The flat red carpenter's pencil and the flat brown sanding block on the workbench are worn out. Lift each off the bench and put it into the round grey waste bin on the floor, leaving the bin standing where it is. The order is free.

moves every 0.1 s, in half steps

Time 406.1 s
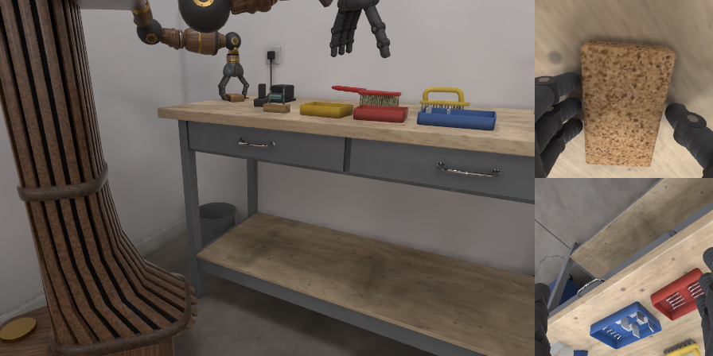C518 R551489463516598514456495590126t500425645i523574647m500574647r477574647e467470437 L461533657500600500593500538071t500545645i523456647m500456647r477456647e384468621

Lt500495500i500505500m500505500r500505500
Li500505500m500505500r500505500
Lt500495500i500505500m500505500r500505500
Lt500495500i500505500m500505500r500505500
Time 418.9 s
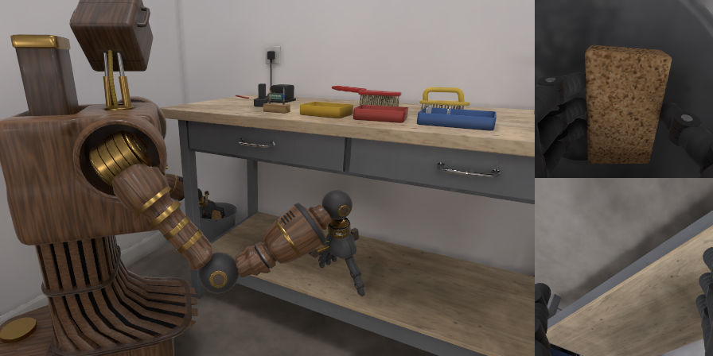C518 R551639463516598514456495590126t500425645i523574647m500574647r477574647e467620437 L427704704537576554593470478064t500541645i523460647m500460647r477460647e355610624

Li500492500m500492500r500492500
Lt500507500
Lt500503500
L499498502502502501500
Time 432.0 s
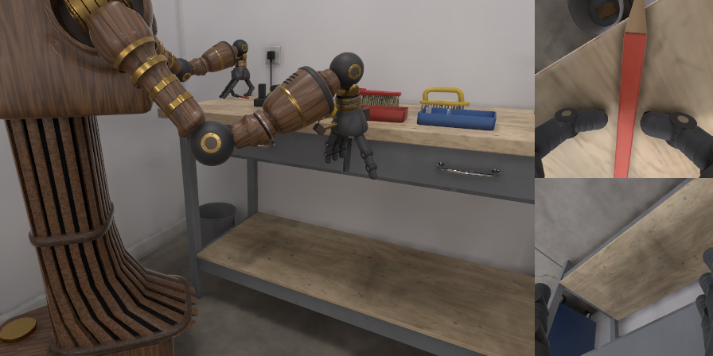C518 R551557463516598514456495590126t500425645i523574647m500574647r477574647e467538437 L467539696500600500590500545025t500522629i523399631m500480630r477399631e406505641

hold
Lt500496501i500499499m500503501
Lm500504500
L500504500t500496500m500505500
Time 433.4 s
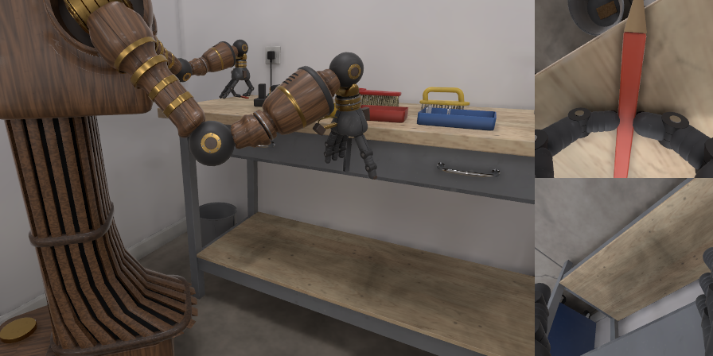C518 R551557463516598514456495590126t500425645i523574647m500574647r477574647e467538437 L467539696500600500590500544010t500516628i523401632m500489629r477400632e406505641

L500494500501500498500i500506505r500507506
L502486501501498496500i500506505
L500474503502498491500t500495498i500507505m500507497r500506505
L498458503503500490500r500507505
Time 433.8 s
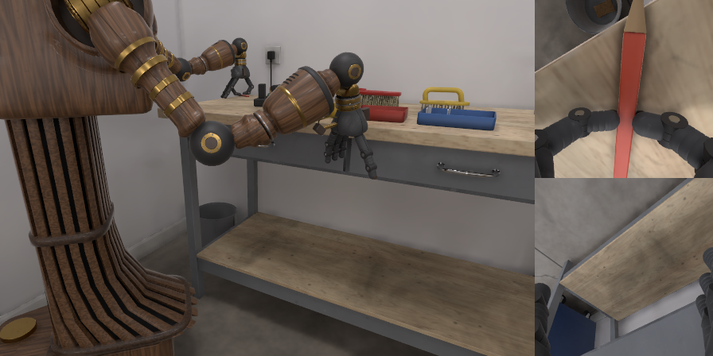C518 R551557463516598514456495590126t500425645i523574647m500574647r477574647e467538437 L467536696503600500589498545009t500516628i523408638m500489630r477406637e405504642

L492440504504504488500
L488428506504508485500
L476430514507518485500t500495498i500502501m500508496r500502501
L464442523507528488500r500502501
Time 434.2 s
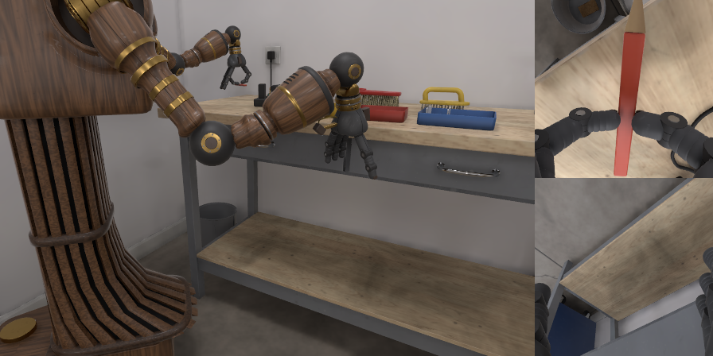C518 R551557463516598514456495590126t500425645i523574647m500574647r477574647e467538437 L465522698513599504592487538008t500515628i523411640m500490630r477411640e396498646

L458462525506532492500i500503501r500503501
L455480526505534496500i500503502r500504502
L452498526506536502500i500504502r500504502
L451512527506536505500i500505502r500505503
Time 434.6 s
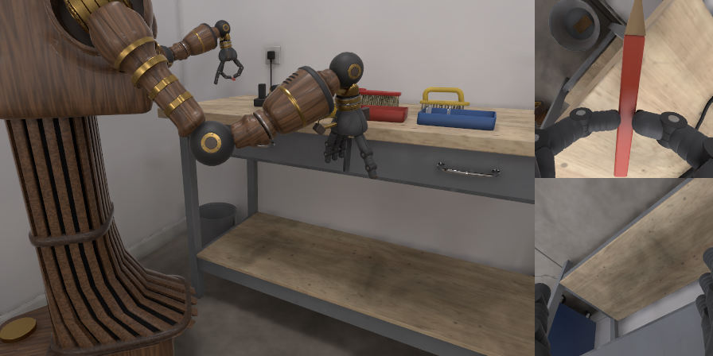C518 R551557463516598514456495590126t500425645i523574647m500574647r477574647e467538437 L455517704517599504598483512008t500516629i523415642m500490630r477415642e384491650

L448530528505534506500i500502501r500505502
L444544530504534511500i500503501
L442560529506532515500t500494497i500504502r500502501
L445576528506530515500i500503501r500502501
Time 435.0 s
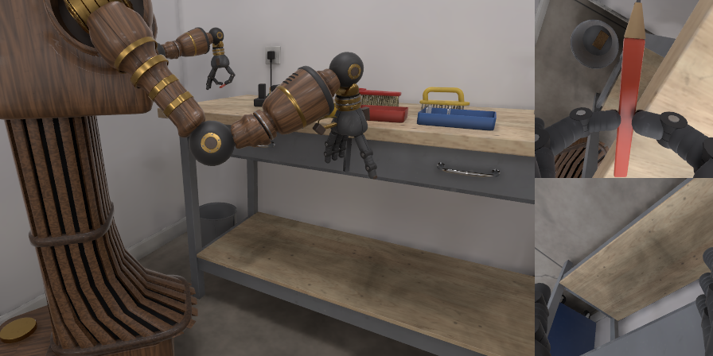C518 R551557463516598514456495590126t500425645i523574647m500574647r477574647e467538437 L442526710510599505598491485008t500516629i523420644m500490630r477420644e376488650

L450586525507530513500i500503501
L457590520509530512500
L465594516510530510500
L471598511512528507500
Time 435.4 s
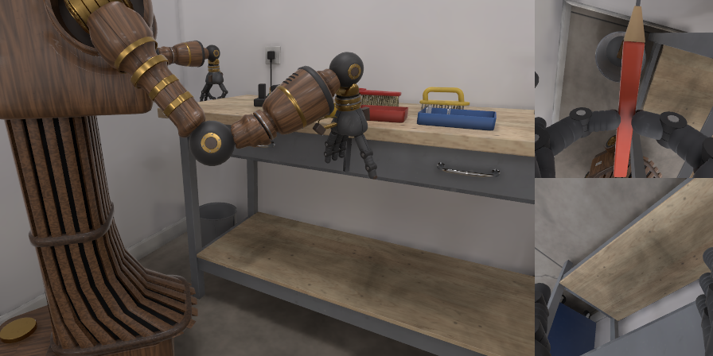C518 R551557463516598514456495590126t500425645i523574647m500574647r477574647e467538437 L433547715502599510593502462008t500515629i523423645m500490630r477422645e370489649

L479602504513528503500
L486602499513530500500
L492602494514532495500
L496602489513530493500
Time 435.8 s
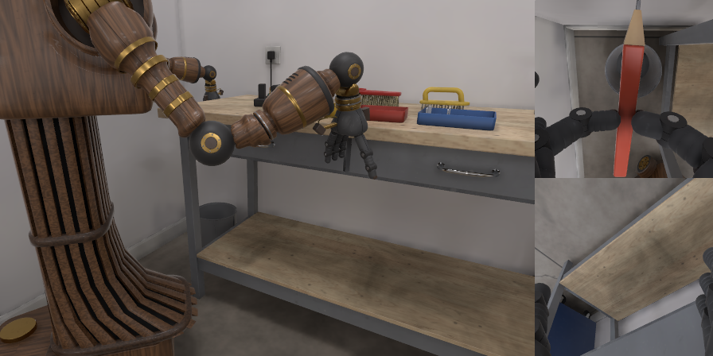C518 R551557463516598514456495590126t500425645i523574647m500574647r477574647e467538437 L429570716506598519581507442008t500515629i523423645m500490630r477422645e365495647

L495602484513528490500
L496602479515528487500
L495600474517528485500
L496600469516528482500
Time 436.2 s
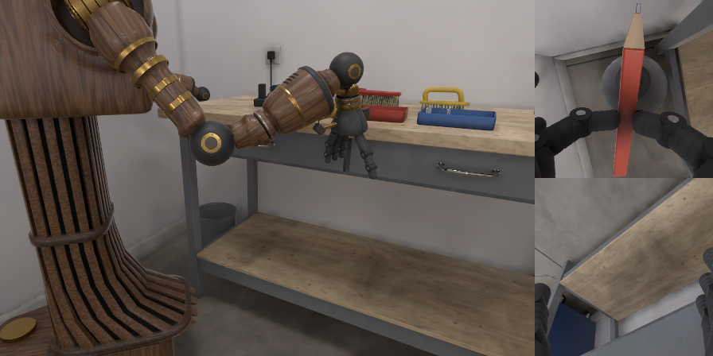C518 R551557463516598514456495590126t500425645i523574647m500574647r477574647e467538437 L429590712517595526569507428008t500515629i523423645m500490630r477422645e359504642

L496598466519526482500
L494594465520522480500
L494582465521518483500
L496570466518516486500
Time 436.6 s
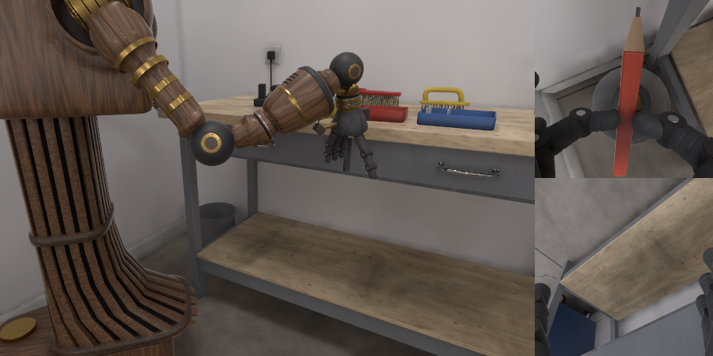C518 R551557463516598514456495590126t500425645i523574647m500574647r477574647e467538437 L428614704537586535554511417008t500515629i523423645m500490630r477422645e354518633

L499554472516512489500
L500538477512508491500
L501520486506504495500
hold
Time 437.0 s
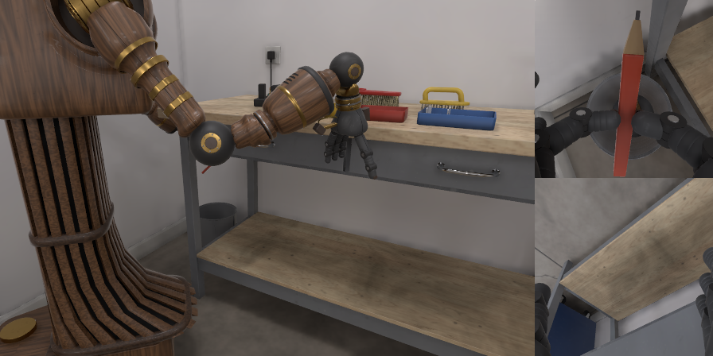C518 R551557463516598514456495590126t500425645i523574647m500574647r477574647e467538437 L428623699545580540549515414008t500515629i523423645m500490630r477422645e354525626

hold
hold
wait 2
R500504500 L500502500
R500510500e502510501 L500510500e500510500
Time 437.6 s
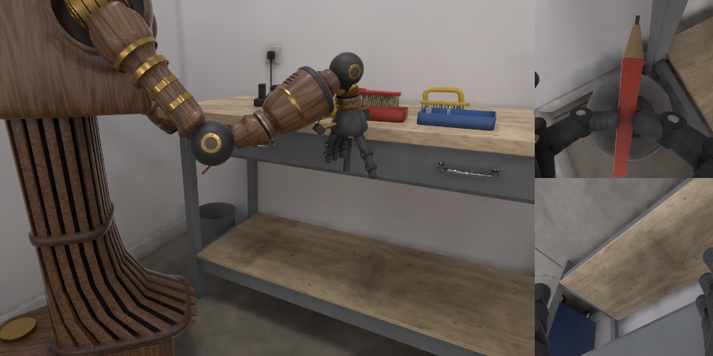C518 R551558463516598514456495590126t500425645i523574647m500574647r477574647e467538437 L428623699545580540549515414008t500515629i523423645m500490630r477422645e354526626

R500518500e503520500 L500518500e499520502
R500524500e503526500 L500526500e499526502
R500530500e503532500 L499532502e500532500
R498538499e500538500 L500538500e500538500
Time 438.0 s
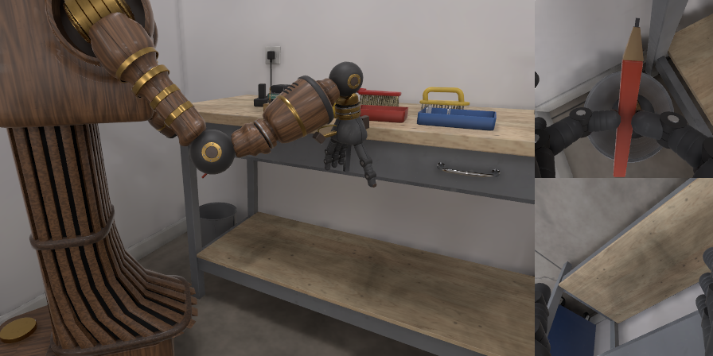C518 R551563463516598514456495590126t500425645i523574647m500574647r477574647e467544437 L428629699545580540549515414008t500515629i523423645m500490630r477422645e354532626

R498546499e500542500 L500544500e504544498
R500552500e497542500 L500550500e506550495
R500546500e500540500 L500546500e504546498
R500540500e502540501 L500542500e501542498
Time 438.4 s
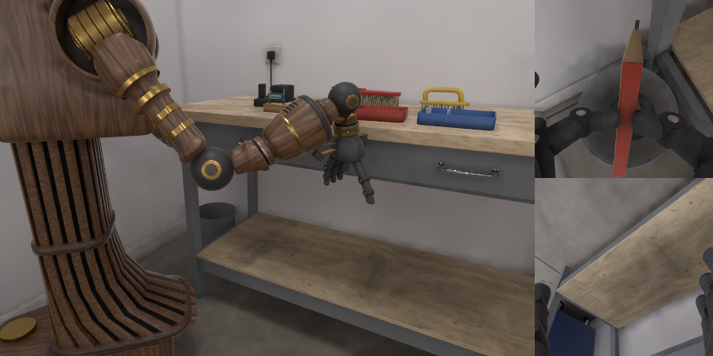C518 R551574463516598514456495590126t500425645i523574647m500574647r477574647e466554437 L428640699545580540549515414008t500515629i523423645m500490630r477422645e355542625

R500538500500500500500e502538501 L500538500e500540500
R500538500e502538501 L498538499e500540500
R500536500e503538500 L500536500e499538502
R500538500e500540500 L500538500e500540500
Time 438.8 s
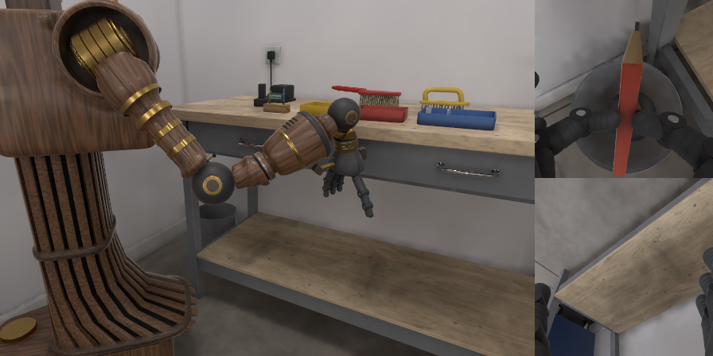C518 R551583463516598514456495590126t500425645i523574647m500574647r477574647e466562437 L428649699545580540549515414008t500515629i523423645m500490630r477422645e355551625

R498536499e500538500 L500538500e500538500
R498536499e500538500 L500536500e499538502
R500540500e500540500 L500538500t500494496m500507497e500540500
R500540500e502540501 L500540500e500540500
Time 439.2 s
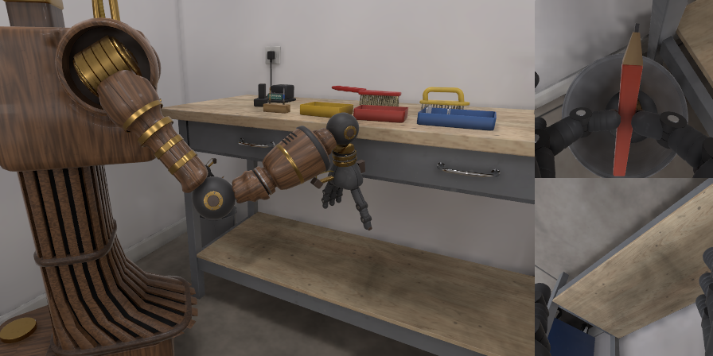C518 R551592463516598514456495590126t500425645i523574647m500574647r477574647e466571437 L428657699545580540549515414008t500515629i523423645m500490630r477422645e355560625

R500540500e500540500 L500542500e500542500
R500538500e500540500 L500538500e499540502
R500540500e500540500 L500540500e500540500
R500538500e500540500 L500540500e500540500
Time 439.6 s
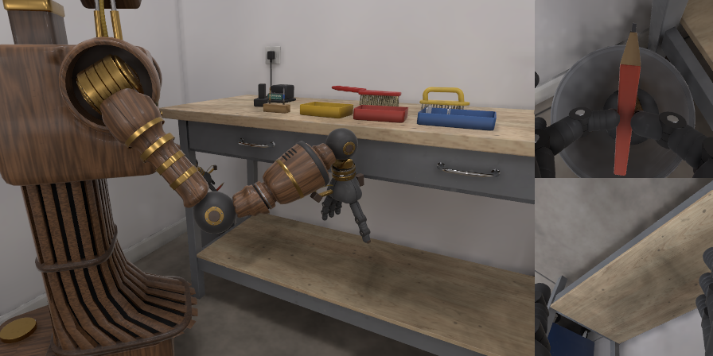C518 R551601463516598514456495590126t500425645i523574647m500574647r477574647e466580437 L428667699545580540549515414008t500515628i523423645m500489631r477422645e355569625

R500540500e500540500 L498540499e500540500
R500538500e500538500 L499538502e499538502
R498540499e500540500 L500540500e500540500
R498538499e500540500 L500536500e499538502
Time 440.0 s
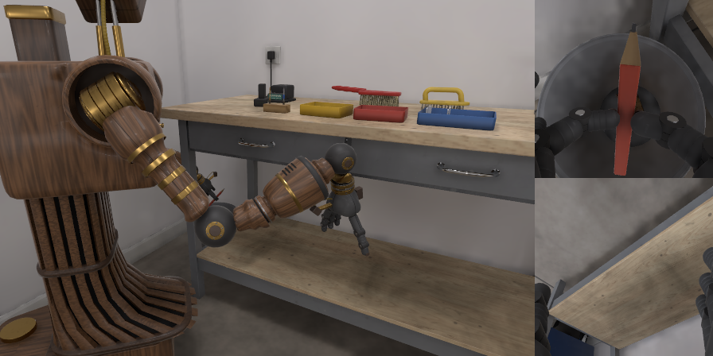C518 R551610463516598514456495590126t500425645i523574647m500574647r477574647e466589437 L428676699545580540549515414008t500515628i523423645m500489631r477422645e355578625

R500538500e500538500 L500536500t500495497m500509495e499538502
R500538500e502538501 L500538500e500540500
R499538502e500540500 L500540500e500540500
R500540500e500540500 L500540500e500540500
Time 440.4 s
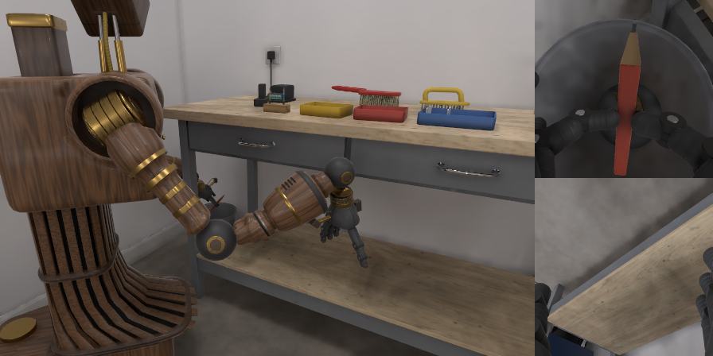C518 R551618463516598514456495590126t500425645i523574647m500574647r477574647e466598437 L428683699545580540549515414008t500515628i523423645m500489631r477422645e355587625

R500540500e500540500 L500540500e500540500
R500538500e500540500 L500538500e499540502
R500538500e500540500 L500538500e499538502
R500538500e500540500 L500538500e499538502
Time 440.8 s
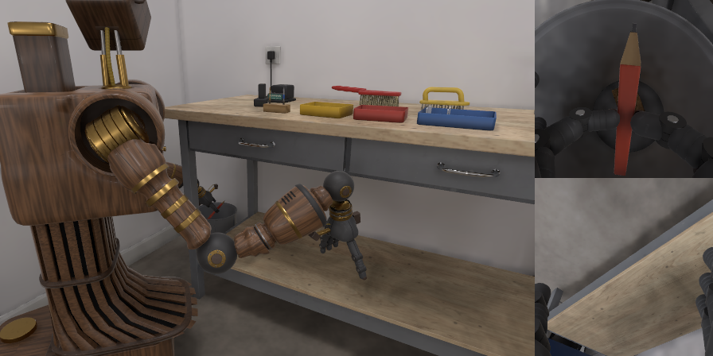C518 R551627463516598514456495590126t500425645i523574647m500574647r477574647e466607437 L428692699545580540549515414008t500515628i523423645m500489631r477422645e355596625

R498538499e500540500 L498538499e499538502
R498534499e503538500 L500534500e496536502
R500528500e504536501 L500528500e492530507
R500518500e504526501 L500520500e495522504
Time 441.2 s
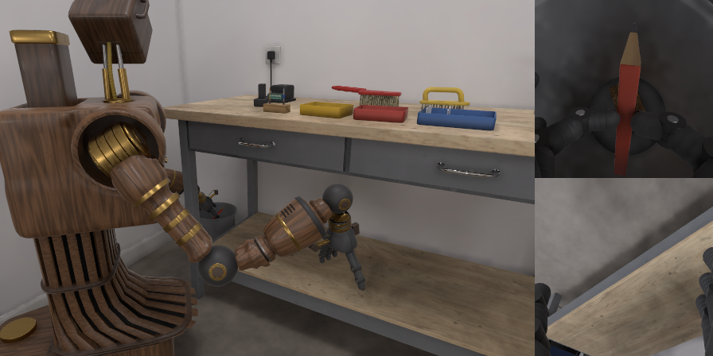C518 R551636463516598514456495590126t500425645i523574647m500574647r477574647e467616437 L428701699545580540549515414008t500515628i523423645m500489631r477422645e354604626

R500510500e502512501 L500510500e499512502
R500506500
L498502499
hold
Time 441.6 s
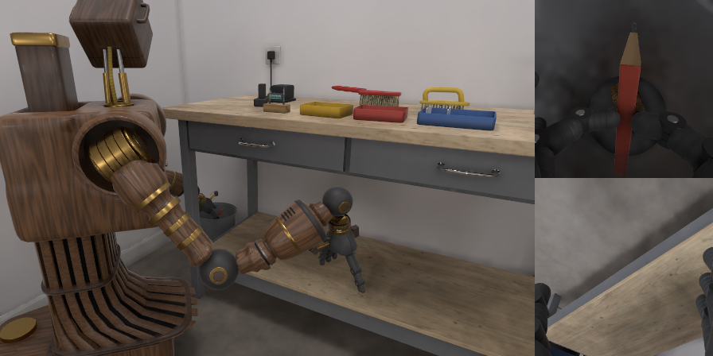C518 R551637463516598514456495590126t500425645i523574647m500574647r477574647e467618437 L428703699545580540549515414008t500515628i523423645m500489631r477422645e354605626

hold
hold
Lt500498499m500505497
Lt500501500m500501500
Lt500502500m500498500
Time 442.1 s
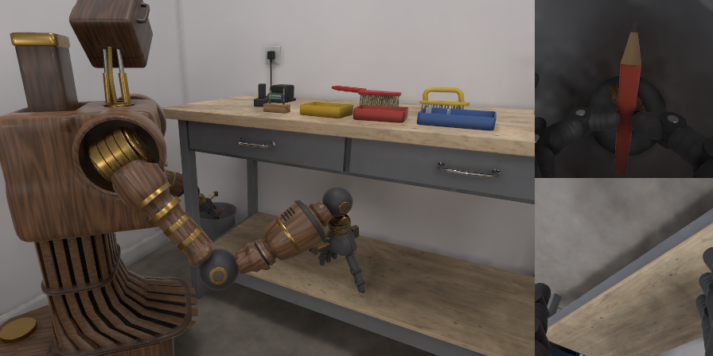C518 R551637463516598514456495590126t500425645i523574647m500574647r477574647e467618437 L428703699545580540549515414008t500515629i523423645m500489631r477422645e354605626

Lt500503500m500497500
Lt500506500i500495498m500492500r500496498
Lt500513501i500485492m500486500r500486492
Lt500510501i500483491
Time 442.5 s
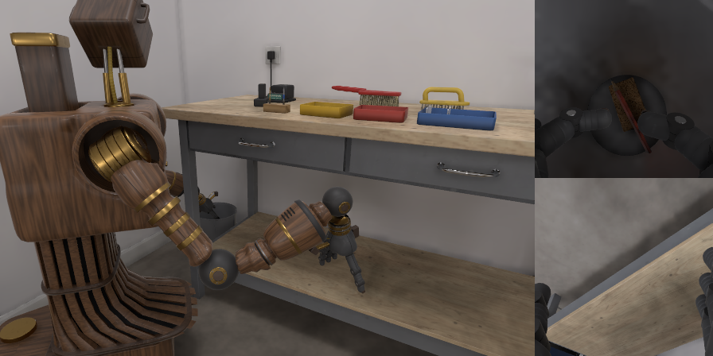C518 R551637463516598514456495590126t500425645i523574647m500574647r477574647e467618437 L428703699545580540549515414025t500523629i523414641m500480631r477415641e354605626

Li500485490r500486492
Lt500503500i500489491r500488491
Li500495496m500499499r500490492
Li500491493r500495496
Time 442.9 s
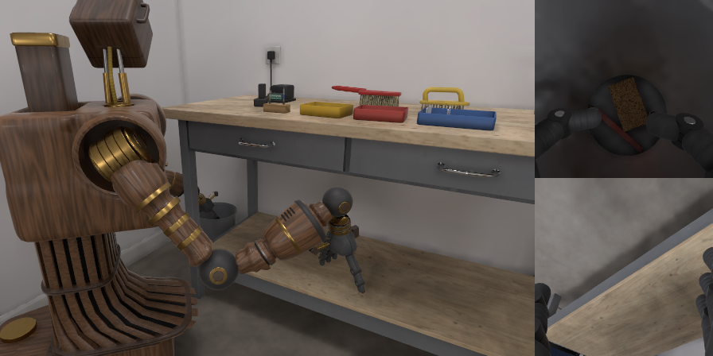C518 R551637463516598514456495590126t500425645i523574647m500574647r477574647e467618437 L428703699545580540549515414035t500527629i523404635m500475631r477403634e354605626

hold
Li500496496
Li500498498r500496496
Li500498498
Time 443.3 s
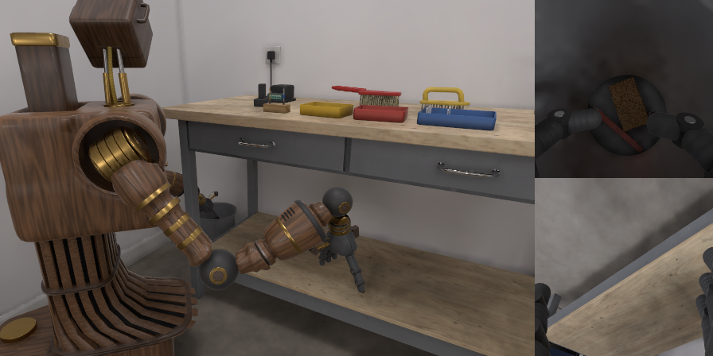C518 R551637463516598514456495590126t500425645i523574647m500574647r477574647e467618437 L428703699545580540549515414035t500527629i523400632m500475630r477400631e354605626

Li500497498
Li500496496r500496496
R500496500 L500496500i500498498r500496496
R500486500e500488500 L500486500e500488500
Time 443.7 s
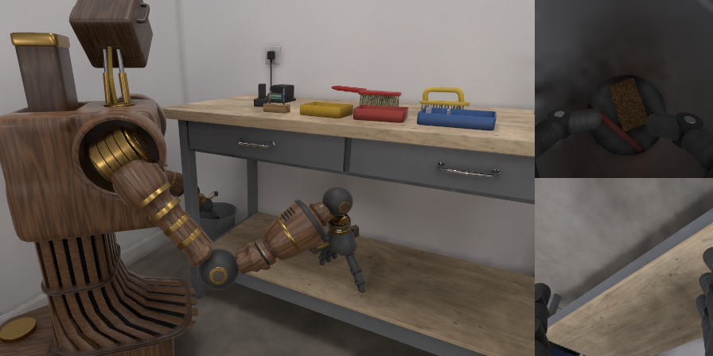C518 R551637463516598514456495590126t500425645i523574647m500574647r477574647e467618437 L428702699545580540549515414035t500528629i523397629m500475630r477400632e353605626

R500474500e500474500 L500474500e503474500
R500462500e500462500 L500462500e503464500
R498454499e503458500 L500454500e498456503
R500448500e506456499 L500448500e492450507
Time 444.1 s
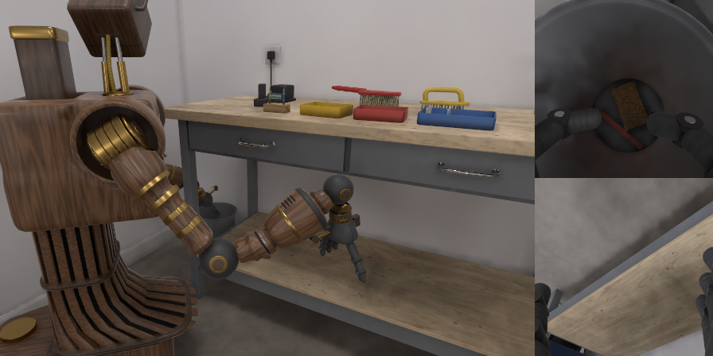C518 R551629463516598514456495590126t500425645i523574647m500574647r477574647e467610437 L428694699545580540549515414035t500527629i523397629m500475630r477400632e353597626

R500454500e503458500 L500452500e495454504
R500460500e500460500 L500460500e500460500
R498462499e500460500 L498462499e500462500
R500460500e500460500 L498460499e500460500
